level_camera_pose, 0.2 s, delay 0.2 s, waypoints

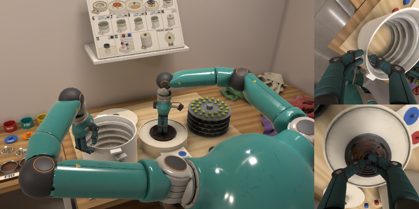R 37 785 1081, -1 100 -1, -11 -1 -99, 6, tips 0 -11 145, 12 12 146, -12 13 146. L -227 689 841, 12 96 25, 39 -28 88, 15, tips 0 17 145, 12 -15 146, -12 -16 147. Base. Camera 874, 1 52 85, 100 -1 0
R509696520499600499489499401006t500500500i500500500m500500500 L443672460512596525539472588015t500500500i500500500m500500500 B500500500

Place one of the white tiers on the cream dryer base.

R510699520499600498489498401006t500499500i500501500m500501500 L443677460511596525540472588005t500496500i500505500m500505500
